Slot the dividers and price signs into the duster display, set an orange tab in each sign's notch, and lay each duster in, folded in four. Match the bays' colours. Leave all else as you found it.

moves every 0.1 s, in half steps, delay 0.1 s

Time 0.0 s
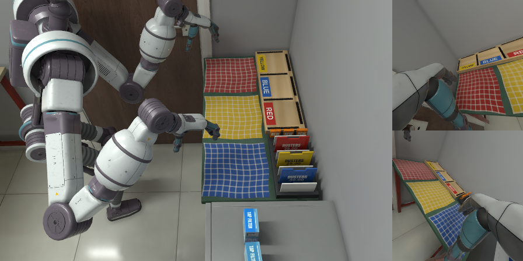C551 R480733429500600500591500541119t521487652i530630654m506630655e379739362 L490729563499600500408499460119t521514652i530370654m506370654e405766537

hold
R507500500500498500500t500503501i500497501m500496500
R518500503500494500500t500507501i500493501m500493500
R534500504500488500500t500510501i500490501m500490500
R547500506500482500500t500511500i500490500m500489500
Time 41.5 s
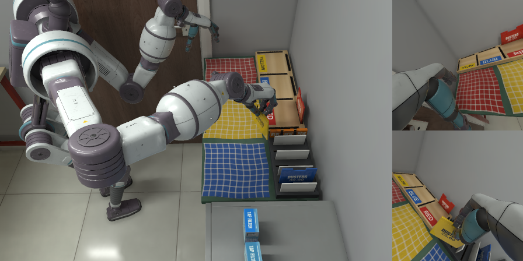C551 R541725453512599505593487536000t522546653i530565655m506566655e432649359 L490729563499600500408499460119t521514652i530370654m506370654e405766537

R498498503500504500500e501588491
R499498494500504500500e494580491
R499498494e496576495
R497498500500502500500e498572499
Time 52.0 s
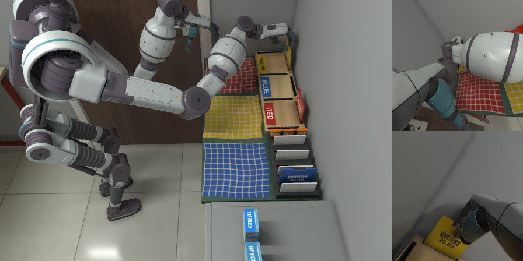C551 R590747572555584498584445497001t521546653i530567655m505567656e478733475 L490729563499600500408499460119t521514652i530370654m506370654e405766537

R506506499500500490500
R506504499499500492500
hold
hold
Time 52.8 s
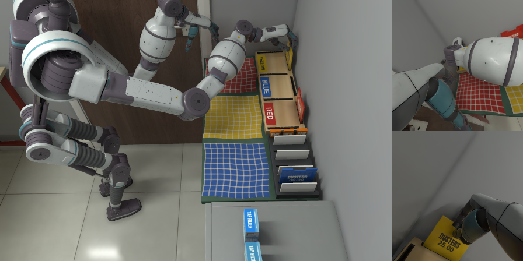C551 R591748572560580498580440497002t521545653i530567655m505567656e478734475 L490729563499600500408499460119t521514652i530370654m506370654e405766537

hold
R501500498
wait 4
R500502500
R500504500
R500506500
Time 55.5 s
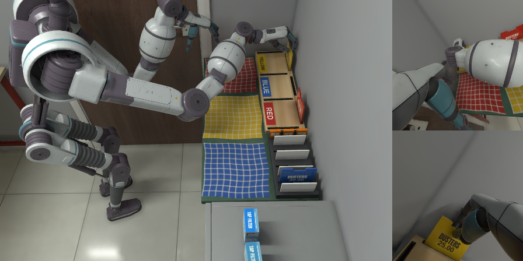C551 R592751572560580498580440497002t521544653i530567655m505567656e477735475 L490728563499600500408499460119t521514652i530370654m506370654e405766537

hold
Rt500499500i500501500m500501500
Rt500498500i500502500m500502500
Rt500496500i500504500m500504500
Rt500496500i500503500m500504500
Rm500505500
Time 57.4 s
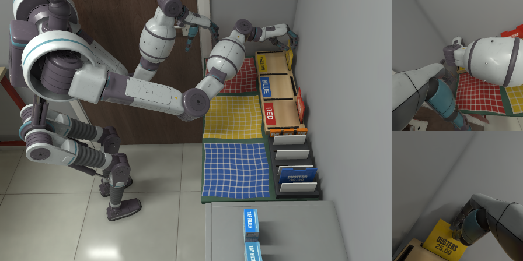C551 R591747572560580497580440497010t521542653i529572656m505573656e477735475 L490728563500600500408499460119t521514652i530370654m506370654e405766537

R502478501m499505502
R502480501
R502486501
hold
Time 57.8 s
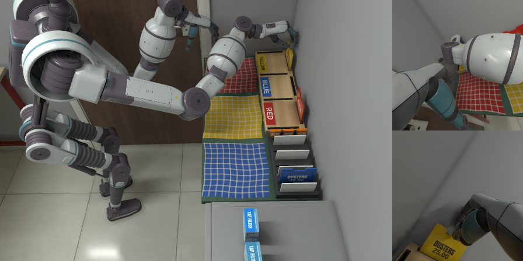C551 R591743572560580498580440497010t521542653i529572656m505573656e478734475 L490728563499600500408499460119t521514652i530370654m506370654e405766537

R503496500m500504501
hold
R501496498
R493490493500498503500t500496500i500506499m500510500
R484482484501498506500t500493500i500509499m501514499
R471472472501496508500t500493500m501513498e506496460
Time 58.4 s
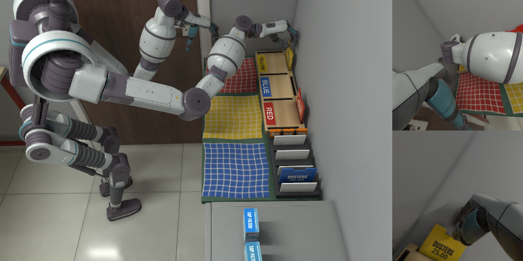C551 R590742571560580498580440497012t521542653i529573655m505576656e478734474 L490729563499600500408499460119t521514652i530370654m506370654e405766537

R466468458499494512500m501509499e506494443
R468474438499490512500m500498499e503498423
R475484421498486513500m500494500e498500406
R484492408496482512500e496496392
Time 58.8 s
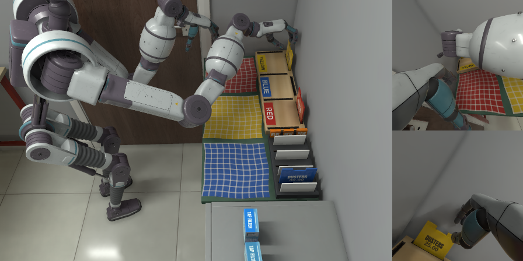C551 R583736562554584500584446501029t521535653i530581655m506588654e479733462 L490728563500600500408499460119t521514652i530370654m506370654e405766537

R489494404497480510500m500497500e492488387
R489498404497480510500e487484388
R489494404497480510500m500499500e484478391
R489496404496480512500e483474392
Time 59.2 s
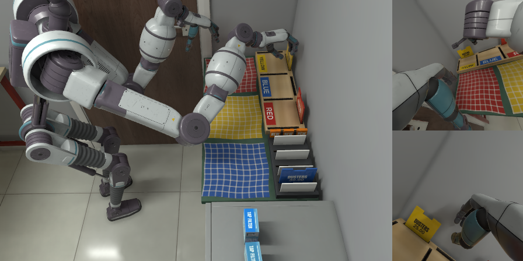C551 R580735543548588505587452514026t521535653i529581655m506582654e477732438 L491728563500600500408499460119t521514652i530370654m506370654e405766537

R491496403496480512500e480468393
R489496404497480510500e475462397
R489496404497480510500e473458400
R491496403496480512500e471454403
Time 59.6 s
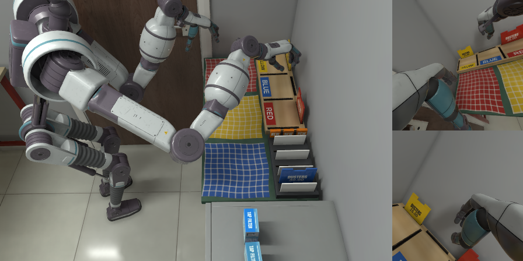C551 R578735523540591509587459528026t521535653i529581655m506581654e473726416 L490729563499600500408499460119t521514652i530370654m506370654e405766537

R491498403498480513500e469452409
R491496403499480512500e465448414
R489496404497480510500e465448419
R489496404497482510500e464448426
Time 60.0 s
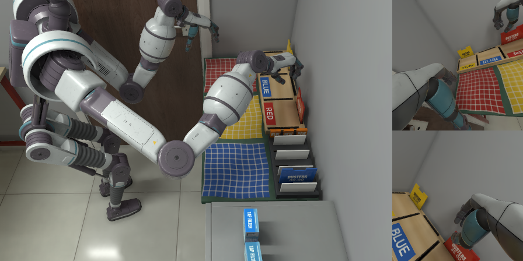C551 R575735502532594511585466541026t521535653i529581655m506581654e466716396 L490729563500600500408499460119t521514652i530370654m506370654e405766537

R492496404497482510500
R492494404497480510500
R491498405497480510500
R492498404497480510500
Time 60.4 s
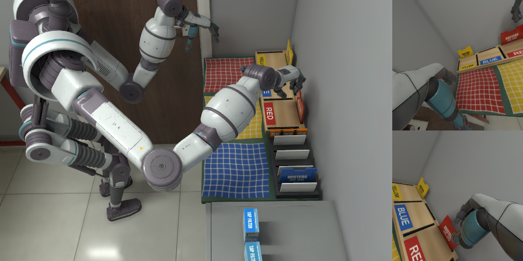C551 R572734482524596513580473554026t521535653i529581655m506581654e458705381 L490728563500600500408499460119t521514652i530370654m506370654e405766537

R493498407497478510500
R497498414496476509500
R500502421494474508500
R503504426494472505500
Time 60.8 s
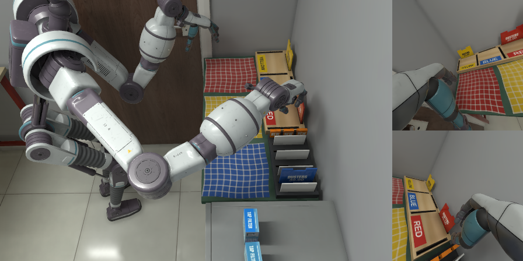C551 R570733463515598513572480566026t521535653i529581655m506581654e452698373 L490728563500600500408499460119t521514652i530370654m506370654e405766537

R504504425492472504500
R503506426492472504500
R502504428494472505500
R502504428494472505500
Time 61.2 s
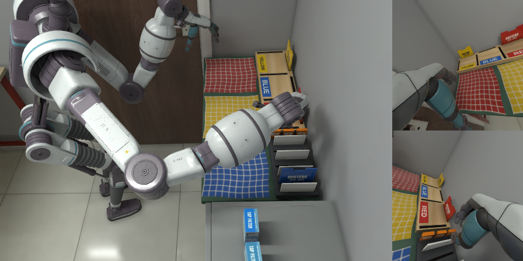C551 R571734447510599511557485581026t521535653i529581655m506581654e451697372 L490729563500600500408499460119t521514652i530370654m506370654e405766537

R503504426492472504500e517498514
R504504429492472504500e522496518
R504504429492472504500
R502506428492472504500
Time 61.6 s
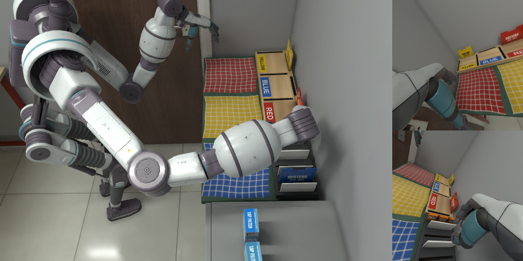C551 R571735431506599508539490592026t521535653i529581655m506581654e454697375 L490728563500600500408500460119t521514652i530370654m506370654e405766537

R502504428492472504500
R503504431491472506500
R503508431489472505500
R502516438490474503500
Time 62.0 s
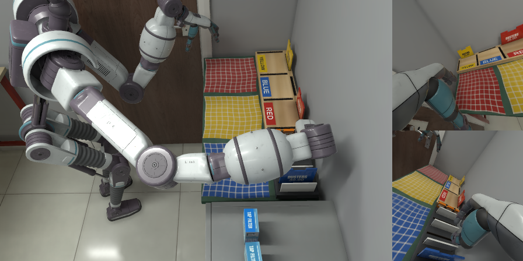C551 R571736416502600505519495598026t521535653i529581655m506581654e460697380 L490728563500600500408500460119t521514652i530370654m506370654e405766537

R501526447492478504500
R502544467495486504500
R502558487
R501556498
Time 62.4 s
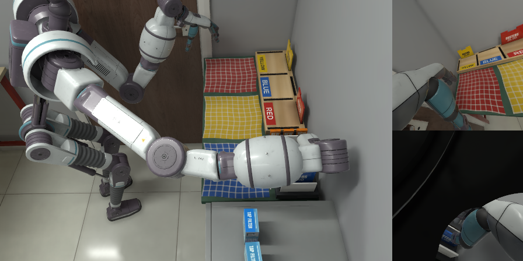C551 R571741405500600502503498600026t521535653i529581655m506581654e466696387 L490728563500600500408500460119t521514652i530370654m506370654e405766537

R500538500
R500518500
hold
hold
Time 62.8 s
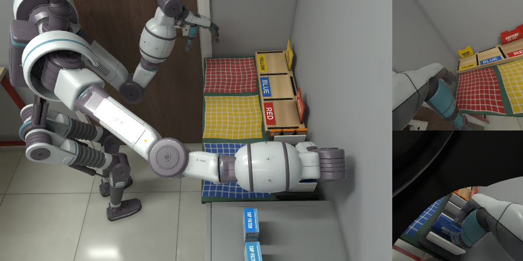C551 R571750404500600501503499600026t521535653i529581655m506581654e466700388 L490729563499600500408499460119t521514652i530370654m506370654e405766537

hold
hold
R497502500t500502500i500496500m500497500
R496502502498500499500t500504500i500495500m500495500
R494502501i500495500
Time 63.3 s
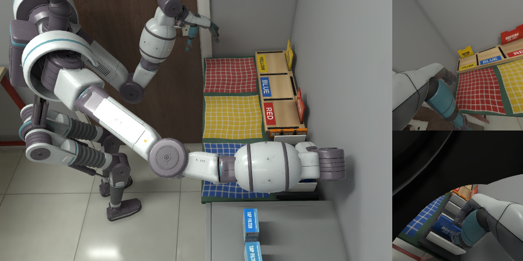C551 R571750404500600500503500600024t521536653i529579655m506580654e466700388 L490729563499600500408499460119t521514652i530370654m506370654e405766537

Rt500504500i500495500m500495500
R498502499500502500500t500503500i500495500m500495500
Rt500503500i500494500m500495500e496494495
Rt500504500i500494500m500495500
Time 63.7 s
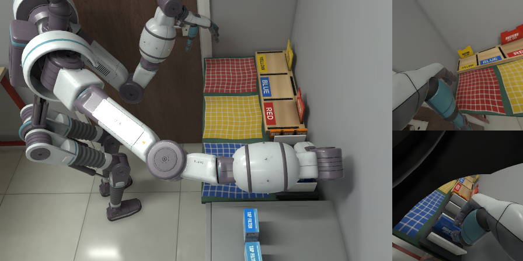C551 R570751404500600500504500600013t521540653i529573655m506573654e465700387 L490729563499600500408499460119t521514652i530370654m506370654e405766537

Rt500504500i500494500m500495500
Rt500504500i500494500m500495500
Rt500504500m500495500
Rt500502500i500497499m500499500
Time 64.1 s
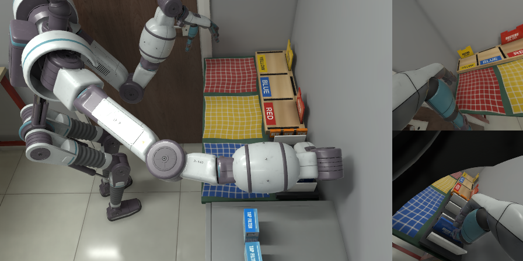C551 R570751404500600500504500600003t521544653i529567655m506568655e464699386 L490729563499600500408499460119t521514652i530370654m506370654e405766537

R500500500t501508497i500494497m500499498
Rt501514495i500490496m500497497
Rt502516494i500489495m500496497
Ri499488495m500495498
hold
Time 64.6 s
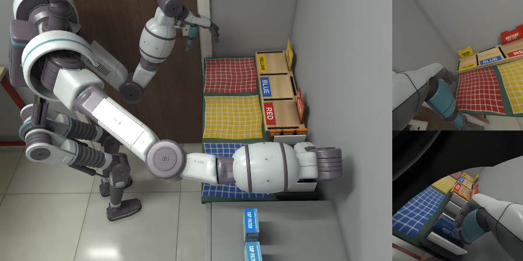C551 R570751404500600500504500600000t522546652i530566655m506567654e464699386 L490729563499600500408499460119t521514652i530370654m506370654e405766537

hold
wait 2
R499498502
hold
hold
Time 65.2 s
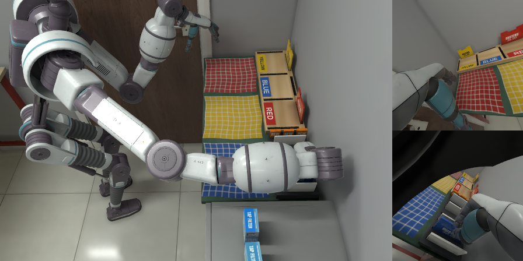C551 R570751405500600500504500600000t521546652i529566654m506567654e464699386 L490729563499600500408499460119t521514652i530370654m506370654e405766537

hold
R500498500
R500494500
R500488500
R498486499
R500488500
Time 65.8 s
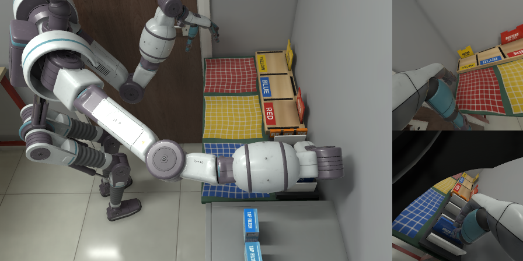C551 R570749405500600500504500600000t521546652i529566654m506567654e464699386 L490729563499600500408499460119t521514652i530370654m506370654e405766537

R500488500
R500488500
R500486500
R500486500
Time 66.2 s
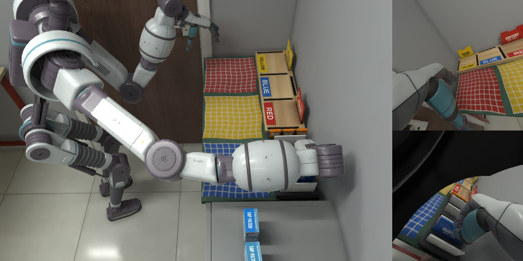C551 R570747405500600500504500600000t521546652i529566654m506567654e464698386 L490729563499600500408499460119t521514652i530370654m506370654e405766537

R500488500
R500490500
R500492500
hold
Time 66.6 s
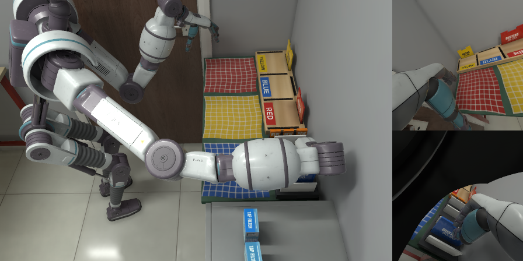C551 R570744405500600500504500600000t521546652i529566654m506567654e464697385 L490729563499600500408499460119t521514652i530370654m506370654e405766537

hold
R497488500
R497474500
R494456501502502501500
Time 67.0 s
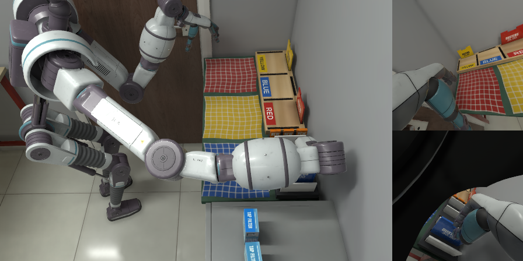C551 R570743405500600500504500600000t521546652i529566654m506567654e464697385 L490729563499600500408499460119t521514652i530370654m506370654e405766537

R493444503
R491434506500506500500t501514496
R491436513500508500500
R490452527503514500500e480484473
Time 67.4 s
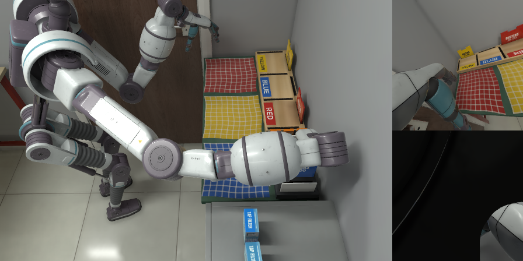C551 R569732405500600500506500600000t521546652i529566654m506567654e463694383 L490729563499600500408499460119t521514652i530370654m506370654e405766537

R492470543506518499500
R492486556507522497500
R491496565508526496500
R491500567508528496500
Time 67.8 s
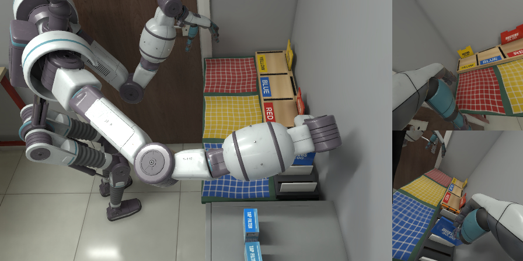C551 R567724414501600502519498598000t521546653i529566654m505567654e458692377 L490729563499600500408499460119t521514652i530370654m506370654e405766537

R491498567508526496500
R491500567508526496500
R494500567510526497500
R494500567510526497500
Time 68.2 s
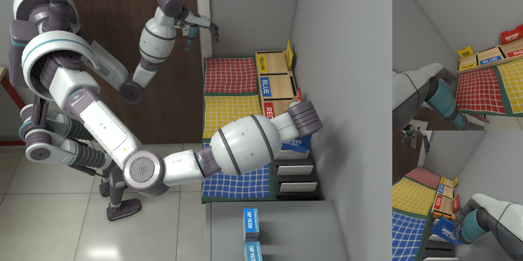C551 R565724428504600505538494592000t521546653i529566654m505567654e451692371 L490729563499600500408499460119t521514652i530370654m506370654e405766537

R493498566508528496500
R491498567508528496500
R491498567508526496500
R493500569508526496500e493488493
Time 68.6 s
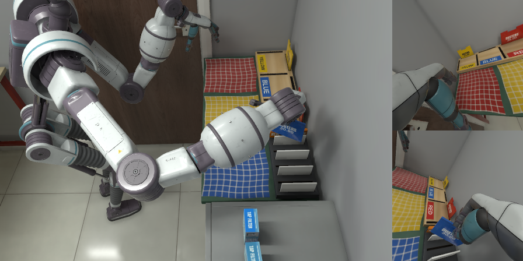C551 R564724443507599509555488582000t521546653i529566654m505567654e448690368 L490729563499600500408499460119t521514652i530370654m506370654e405766537

R493500569506528495500e495488494
R493500569506528495500
R495502570506526495500
R501504572506526495500
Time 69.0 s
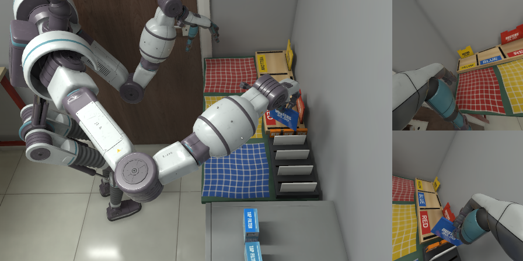C551 R562724457512599511571484569000t521546653i529566654m505567654e447689368 L490729563499600500408499460119t521514652i530370654m506370654e405766537

R506508575505526493500
R510512576503526492500
R510514579503526492500
R512512580501526491500
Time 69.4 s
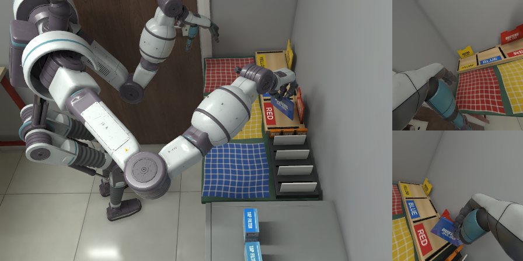C551 R564725473518598512582479553000t521546653i529566654m505567654e452695373 L490729563499600500408499460119t521514652i530370654m506370654e405766537

R512512580501526491500
R513512578501528491500
R513514578501528491500
R513512578501526491500
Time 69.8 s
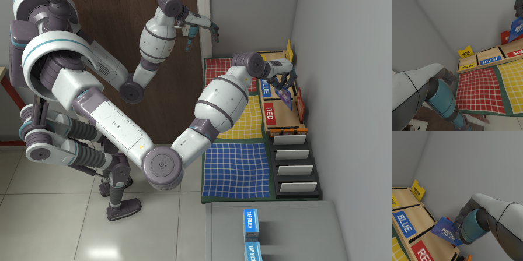C551 R566728490525596509589473536000t521546653i529566654m505567654e461706385 L490729563499600500408499460119t521514652i530370654m506370654e405766537

R512512580501526491500
R512514580500528493500e542542589
R512516580500528493500
R515514579500526493500
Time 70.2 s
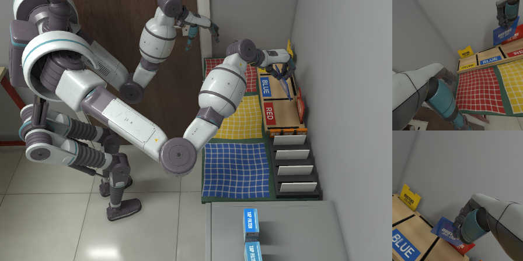C551 R569731506531595506593468517000t521546653i529566654m505567654e470716402 L490729563499600500408499460119t521514652i530370654m506370654e405766537

R516518578500524493500
R523526568499520494500
R530532558500514497500e522520577
R538536544500508497500e514512559
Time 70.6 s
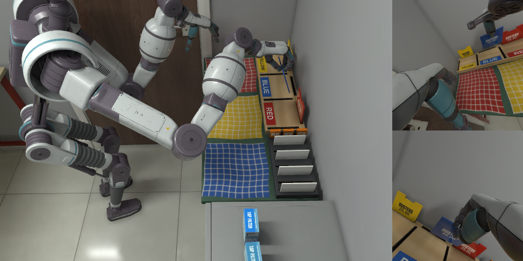C551 R573734522536593501593464500000t521546653i529566654m505567654e476724422 L490729563499600500408499460119t521514652i530370654m506370654e405766537

R538538532e509510543
R529530521
R520522514
R510510507
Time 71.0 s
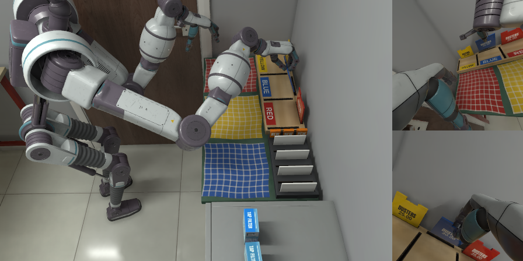C551 R581742530537593499593463497000t521546653i529566654m505567654e479726433 L490729563499600500408499460119t521514652i530370654m506370654e405766537

R502504504
hold
hold
R500502500
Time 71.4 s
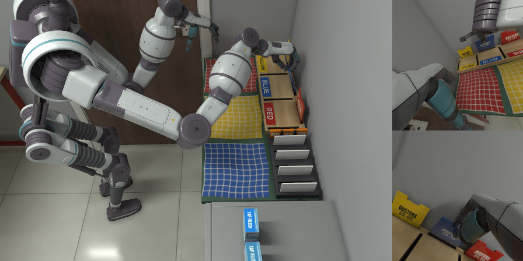C551 R582743531537593499593463497000t521546653i529566654m505567654e479726434 L490729563499600500408499460119t521514652i530370654m506370654e405766537

R502504501
R502504501
R500504500
R500504500
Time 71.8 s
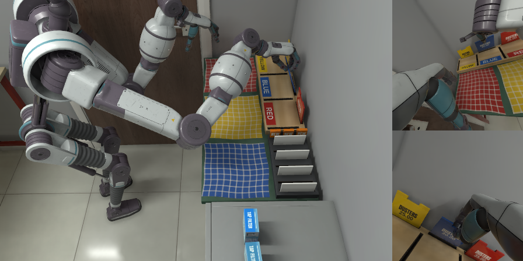C551 R582744531537593499593463497000t521546653i529566654m505567654e479727434 L490729563499600500408499460119t521514652i530370654m506370654e405766537

R501504498
R500504500
R500506500
R502506501498502499500
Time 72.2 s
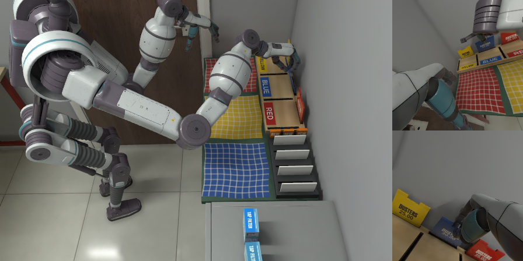C551 R582745531537593499593463497000t521546653i529566654m505567654e479727434 L490729563499600500408499460119t521514652i530370654m506370654e405766537

R502504501
R500504500
R500504500
R500506500
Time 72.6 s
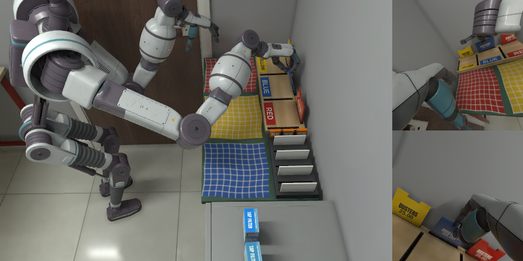C551 R583746531537593498593463497000t521546653i529566654m505567654e479728435 L490729563499600500408499460119t521514652i530370654m506370654e405766537

R500504500
R500506500
R500504500
R500504500t501515495i500489496m501496498
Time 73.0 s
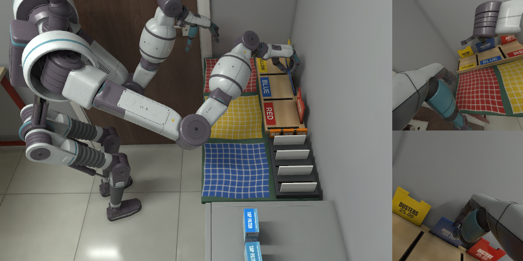C551 R583747531537593498593463497000t521546653i529566654m505567654e478728435 L490729563499600500408499460119t521514652i530370654m506370654e405766537

hold
hold
hold
R501500498501500498500t501513495
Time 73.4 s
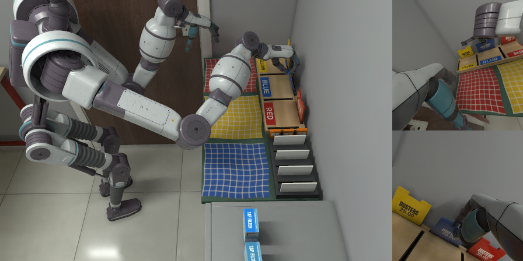C551 R583748531537593498593463497000t521546653i529566655m506567654e478728435 L490729563499600500408499460119t521514652i530370654m506370654e405766537

R504500501501500496500t501513496i500490497m500496499
R507500500500500493500t501512496
R507500500500498490500i500491497m500497499
R508500499500498490500t501511496
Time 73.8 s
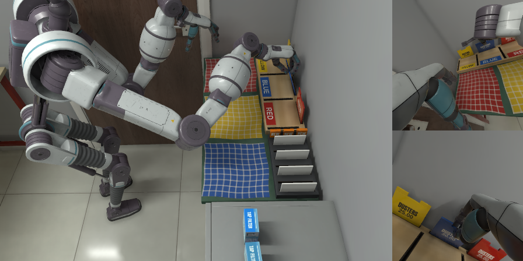C551 R584748531540592499592460496000t521546653i530566655m506567655e478729435 L490729563499600500408499460119t521514652i530370654m506370654e405766537

R508500499500500493500
R507500500500500493500
R507502500500500490500
R507502500500500490500
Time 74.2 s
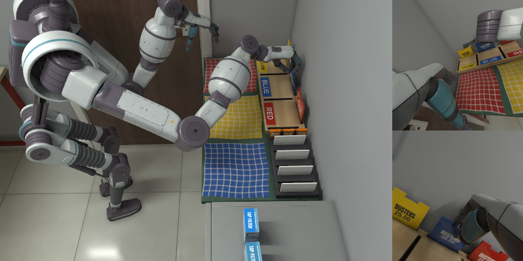C551 R586748531546589499589454497000t521546652i530566655m506567655e477730434 L490729563499600500408499460119t521514652i530370654m506370654e405766537

R507502500500500490500
R507502500500500490500
R507504500500500490500t500510497e498500496
R508506499500500490500
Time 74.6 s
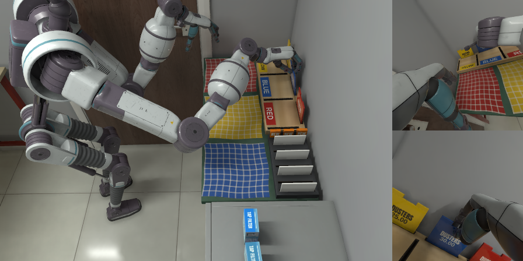C551 R587748531552586499586448497001t521546652i530566655m506568655e476731434 L490729563499600500408499460119t521514652i530370654m506370654e405766537

R508504499500500490500
R506506499500500490500
R506504499500500490500
R504504501500498493500
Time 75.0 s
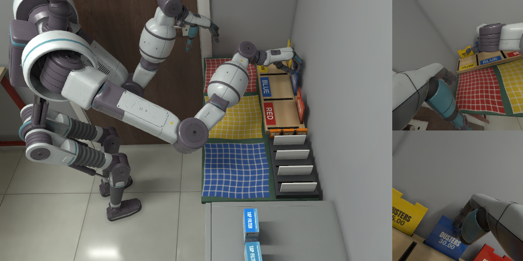C551 R589749531557582498582443497001t521546652i530567656m506568655e476732434 L490729563499600500408499460119t521514652i530370654m506370654e405766537

hold
R503502500500500497500t501509498i499489495m500495497
hold
R500500500
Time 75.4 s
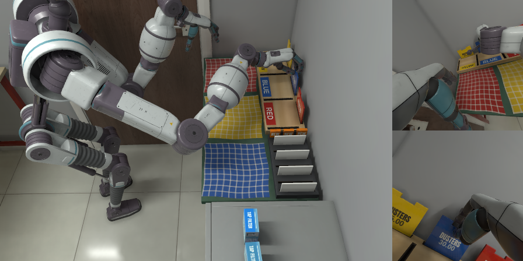C551 R590749531560580499580440497002t521546652i530568656m506569655e475733433 L490729563499600500408499460119t521514652i530370654m506370654e405766537

R500500500
R500502500t501507498i500496499
R500506500t501501500i500499500m500501501
hold
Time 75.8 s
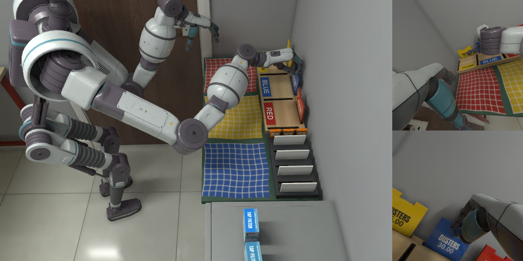C551 R590749531560580498580440497000t521549652i530562653m506564653e475733433 L490728563499600500408499460119t521514652i530370654m506370654e405766537

R500506500
R500508500t501503499i500497499
R500510500
Rm500499500
